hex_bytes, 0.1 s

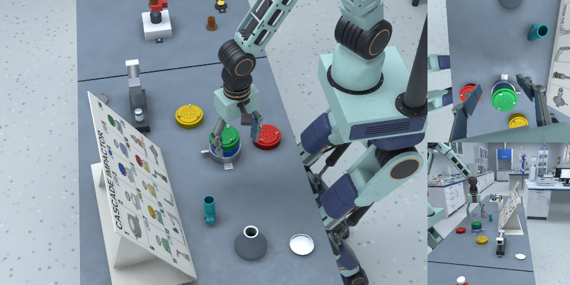R 20 1167 1047, 0 100 0, -87 0 -49, 93. Base. Camera 2068, -3 74 67, 100 3 0

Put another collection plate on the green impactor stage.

90D81B81480C7FB6BB530800800800
